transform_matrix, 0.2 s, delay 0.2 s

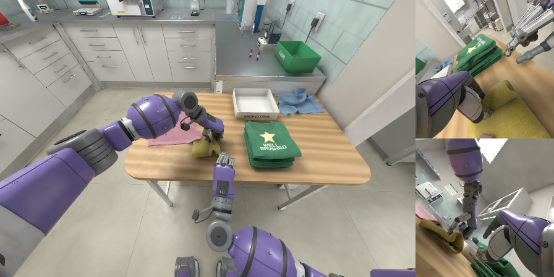R 410 -63 869, 87 -28 -41, 45 8 89, 16, tips 15 25 124, 15 69 125, 6 44 74, -10 40 66. L 531 -25 828, 0 2 -100, -5 100 2, 6, tips 15 -31 123, 16 -60 124, 7 -44 64, -10 -42 57. Base. Head 0 52. Camera 161 0 1308, 62 0 -78, 0 -100 0
right matrix: 0.213 0.446 0.869 0.410 0.957 0.083 -0.277 -0.063 -0.196 0.891 -0.410 0.869; gripper: 0.016; thumb: 0.015 0.025 0.124; index: 0.015 0.069 0.125; middle: 0.006 0.044 0.074; ring: -0.010 0.040 0.066
left matrix: -0.999 -0.048 0.004 0.531 -0.048 0.999 0.024 -0.025 -0.006 0.024 -1.000 0.828; gripper: 0.006; thumb: 0.015 -0.031 0.123; index: 0.016 -0.060 0.124; middle: 0.007 -0.044 0.064; ring: -0.010 -0.042 0.057
base: 0.000 0.000 0.000
head: -0.002 0.902

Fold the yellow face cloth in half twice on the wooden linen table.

right gripper: 0.017; index: 0.015 0.068 0.125; middle: 0.006 0.044 0.075
left matrix: -0.999 -0.048 0.004 0.531 -0.047 0.999 0.025 -0.019 -0.005 0.025 -1.000 0.827; gripper: 0.000; thumb: 0.016 -0.039 0.121; index: 0.016 -0.051 0.122; middle: 0.007 -0.045 0.063; ring: -0.010 -0.042 0.056
